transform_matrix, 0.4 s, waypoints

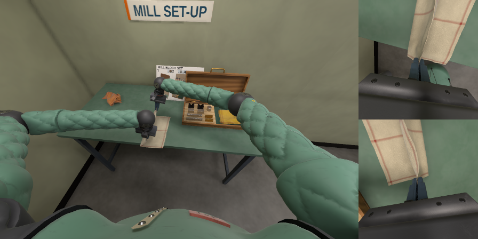R 818 218 959, -13 23 -96, 5 97 23, 2. L 560 234 959, 15 21 -96, -5 -97 -22, 2. Base. Head 3 47. Camera 145 10 1585, 67 3 -74, 5 -100 0
right matrix: -0.991 0.047 -0.128 0.818 0.017 0.973 0.231 0.218 0.135 0.226 -0.965 0.959; gripper: 0.002
left matrix: 0.987 -0.052 0.153 0.560 -0.084 -0.973 0.213 0.234 0.138 -0.223 -0.965 0.959; gripper: 0.002
base: 0.000 0.000 0.000
head: 0.054 0.821

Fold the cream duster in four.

right matrix: -0.991 0.048 -0.128 0.816 0.003 0.942 0.334 0.185 0.136 0.331 -0.934 0.934; gripper: 0.000
left matrix: 0.987 -0.052 0.152 0.559 -0.099 -0.943 0.318 0.201 0.127 -0.329 -0.936 0.934; gripper: 0.000
head: 0.057 0.818
